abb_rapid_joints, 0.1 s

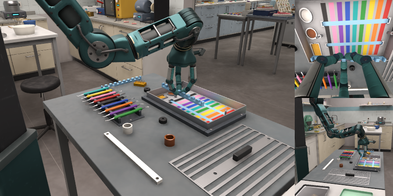R joints 60 25 83 39 -95 112, 366 -359 76, 0 0 -100, -96 -27 0, 9, tips 0 -12 153, 10 6 152, -13 8 153. Torso joints 819. Base. Camera -418 -412 402, 89 19 -42, 20 -98 -2
MoveAbsJ [60.0,25.3,82.6,38.8,-95.0,112.4], vmax, fine, tool0;
g_MoveTo 9.4;
Set_thumb [0.0,-11.6,152.9];
Set_index [10.5,6.0,151.7];
Set_middle [-13.3,7.7,152.9];
Set_torso [818.6];
Set_base [0.0,0.0,0.0];

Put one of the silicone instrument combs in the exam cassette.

MoveAbsJ [62.2,29.9,71.2,39.5,-92.1,104.2], vmax, fine, tool0;
g_MoveTo 0.0;
Set_thumb [0.0,-7.6,151.2];
Set_index [6.4,6.0,150.7];
Set_middle [-6.1,3.1,149.1];
Set_base [0.1,0.0,0.0];
